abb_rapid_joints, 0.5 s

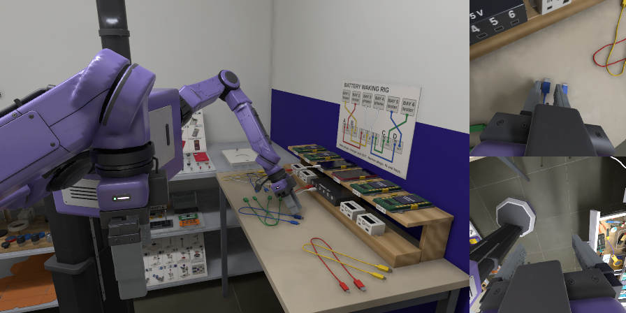R joints 136 106 75 142 -4 -159 86, 279 -359 315, 0 0 -100, 42 -91 0, 94. L joints 136 66 0 118 26 22 -110, 468 371 40, 53 -11 -84, -21 -98 0, 29. Torso joints 772. Base. Camera 479 -655 556, -22 93 -30, 97 22 -1
T_ROB_R: MoveAbsJ [135.7,106.3,74.7,141.7,-3.7,-159.3,86.1], vmax, fine, tool0;
T_ROB_R: g_MoveTo 94.0;
T_ROB_L: MoveAbsJ [135.7,66.3,-0.2,117.6,25.7,21.5,-110.0], vmax, fine, tool0;
T_ROB_L: g_MoveTo 28.7;
Set_torso [772.4];
Set_base [0.0,0.0,0.0];

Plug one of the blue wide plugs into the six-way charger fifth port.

T_ROB_R: MoveAbsJ [135.7,106.2,74.6,141.7,-3.8,-159.2,86.1], vmax, fine, tool0;
T_ROB_L: MoveAbsJ [125.8,69.1,7.7,114.7,20.7,22.6,-108.5], vmax, fine, tool0;
